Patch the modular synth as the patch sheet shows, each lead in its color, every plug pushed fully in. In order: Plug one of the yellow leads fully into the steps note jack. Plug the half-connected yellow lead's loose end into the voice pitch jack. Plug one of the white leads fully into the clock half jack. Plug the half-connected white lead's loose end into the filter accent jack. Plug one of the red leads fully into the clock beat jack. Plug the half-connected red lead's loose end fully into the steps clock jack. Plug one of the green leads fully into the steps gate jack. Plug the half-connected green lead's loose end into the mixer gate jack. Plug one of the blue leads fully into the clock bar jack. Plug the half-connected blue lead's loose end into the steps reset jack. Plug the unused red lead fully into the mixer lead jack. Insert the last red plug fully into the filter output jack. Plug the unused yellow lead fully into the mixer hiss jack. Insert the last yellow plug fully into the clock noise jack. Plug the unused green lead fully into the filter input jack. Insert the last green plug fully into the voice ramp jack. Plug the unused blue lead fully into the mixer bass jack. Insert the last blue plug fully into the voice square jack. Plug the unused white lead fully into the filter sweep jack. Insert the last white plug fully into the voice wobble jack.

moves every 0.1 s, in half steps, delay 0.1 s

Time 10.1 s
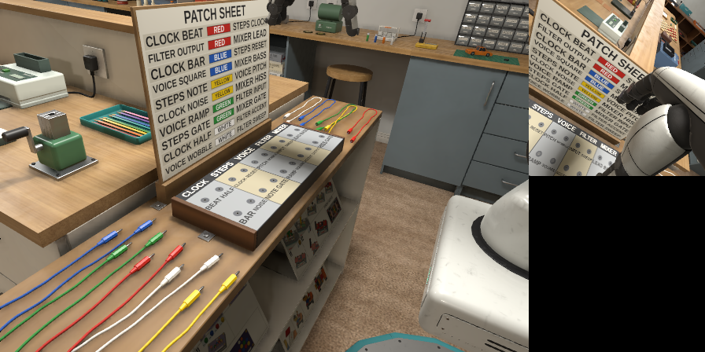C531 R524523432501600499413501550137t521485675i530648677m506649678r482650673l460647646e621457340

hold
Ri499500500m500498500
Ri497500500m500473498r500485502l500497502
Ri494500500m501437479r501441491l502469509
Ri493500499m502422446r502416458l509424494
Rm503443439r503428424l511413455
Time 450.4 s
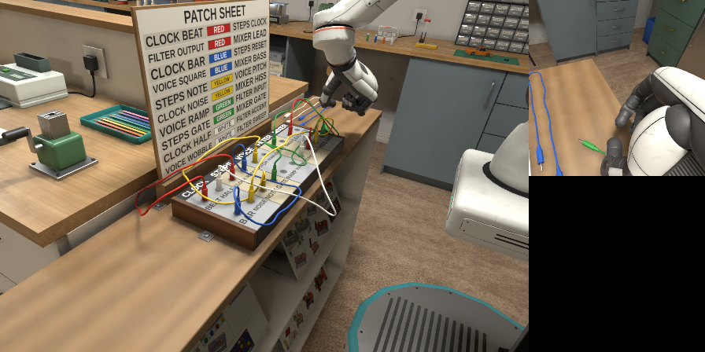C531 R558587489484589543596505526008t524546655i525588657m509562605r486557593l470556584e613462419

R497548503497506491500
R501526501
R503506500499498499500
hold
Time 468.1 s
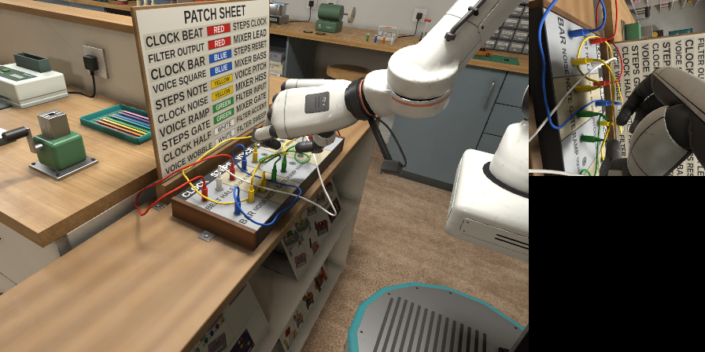C531 R517578411493572569400493497013t524542655i524592656m509562605r486557594l469555584e624458399

hold
hold
hold
hold
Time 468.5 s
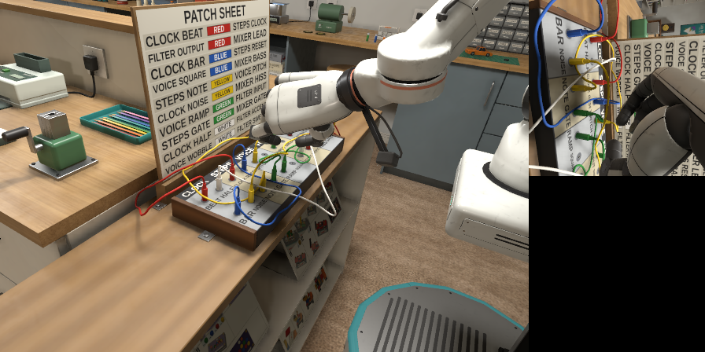C531 R517576410499571571400500499013t524542655i524591657m509562605r486557594l469555584e623458398

hold
R503500503
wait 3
R508494528491502503500
R516488557481504507500t501504499i501496499m500500499r500500499l501501499
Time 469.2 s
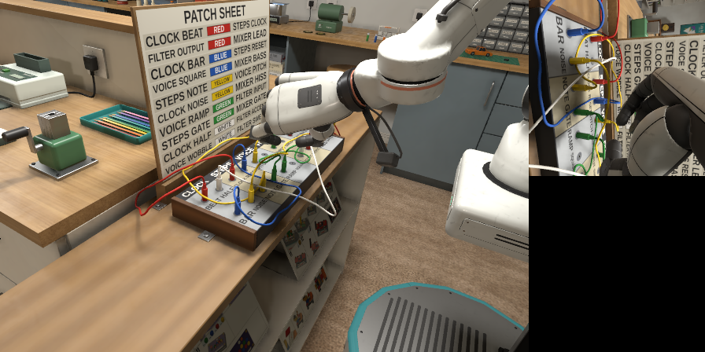C531 R517576410499571571400500499013t524542655i524591657m509562605r486557594l469555584e623458398

R522484584474506511500t500502500i500498500m500500501r499500500l501500500
R524482597471508514500t500502499i500497499m499500500r500500499
R526482602469510516500t500507497i501493497m500500497r500501497l500500498
R528484604470512518500t500499500i500499500m500500501r500500501l500500501
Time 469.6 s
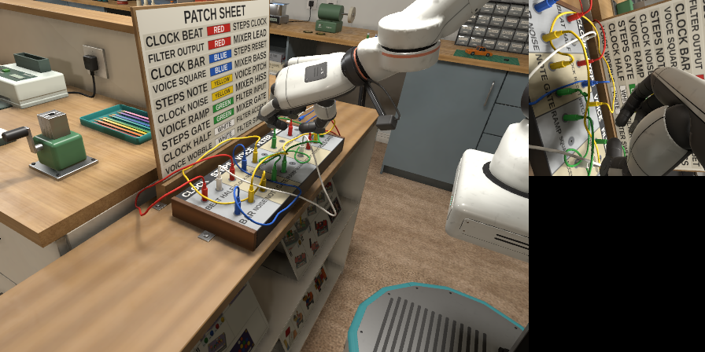C531 R521574426497582557400493505010t525545654i525589656m509562605r486557593l470555584e636456405

R528486607471516516500t501503499i501496499m500500499r500500499l500501499
R526488608470518515500t500497502i500503502m500500503r500500502l500500502
R525492609471518514500i500501501m500500501r500500501
R527494609471518514500i499502501
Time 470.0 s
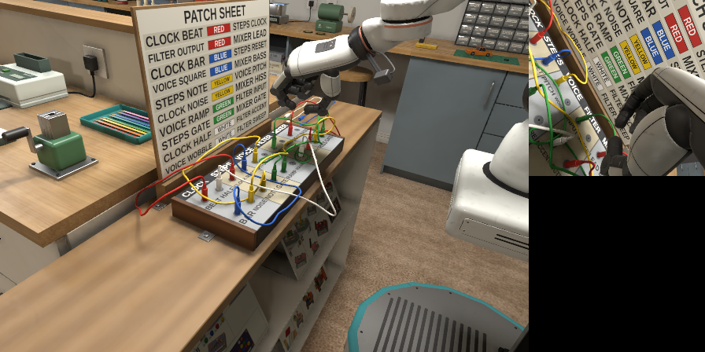C531 R526573448492593536403484518005t525547653i526586655m509562604r486557593l469556584e647455406

R527496609471518514500l501500500
R526498608473516512500
R526502608471514511500
R527510612469514511500
